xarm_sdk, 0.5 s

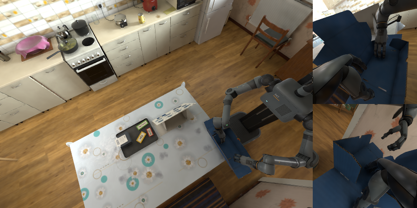R 572 -17 18, 7 2 -100, -9 100 1, 96, tips 16 -12 122, 29 106 123, 6 107 125, -18 107 121. L 556 218 110, -21 -18 -96, -75 66 4, 62, tips 17 -8 124, 27 -86 125, 6 -86 125, -16 -87 121. Base. Camera 1182 35 1403, -13 -43 -89, -90 42 -7
right.set_servo_cartesian([572.3, -17.3, 17.5, 179.2, 3.8, -174.7])
right.set_gripper_position(850)
right.move_thumb(16.4, -12.2, 121.8)
right.move_index(29.1, 106.2, 123.4)
right.move_middle(5.6, 106.6, 125.0)
right.move_ring(-18.0, 107.2, 120.8)
left.set_servo_cartesian([556.3, 217.6, 109.7, 177.6, -15.5, -130.5])
left.set_gripper_position(548)
left.move_thumb(16.8, -7.6, 123.8)
left.move_index(27.1, -86.1, 124.8)
left.move_middle(5.6, -86.0, 124.6)
left.move_ring(-16.1, -86.7, 121.3)
base.move(0.0, 0.0, 0.0)

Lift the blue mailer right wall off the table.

right.set_servo_cartesian([565.9, -17.9, 30.0, 181.6, 2.9, -174.9])
right.move_thumb(17.4, -10.9, 121.8)
right.move_index(28.8, 105.7, 123.3)
right.move_middle(5.6, 108.7, 126.4)
right.move_ring(-17.7, 107.4, 120.8)
left.set_servo_cartesian([574.8, 296.8, 70.8, 176.9, -8.4, -110.1])
left.set_gripper_position(550)
left.move_thumb(16.9, -7.3, 123.9)
left.move_index(27.1, -86.3, 124.8)
left.move_middle(5.6, -85.9, 124.7)
left.move_ring(-16.2, -86.5, 121.3)
base.move(0.1, 0.0, 0.1)
